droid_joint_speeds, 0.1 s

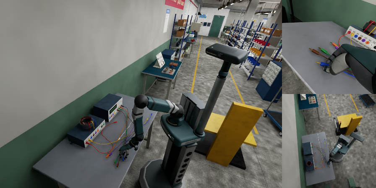R joints 3 61 128 -49 32, 495 11 15, 15 32 -94, 88 -47 -2, 4, tips 15 34 124, 15 61 126, 7 44 74. Torso joints 747. Base. Camera 698 741 1108, -33 -79 -51, -94 34 8

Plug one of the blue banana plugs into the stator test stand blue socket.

[0.00, 0.00, 0.00, 0.00, 0.00, 1.00, 0.000, 0.000, 0.000, 0.002, -0.014, 0.000, 0.000, 0.000, 0.000, 0.000, 0.000, 0.000, 0.00]
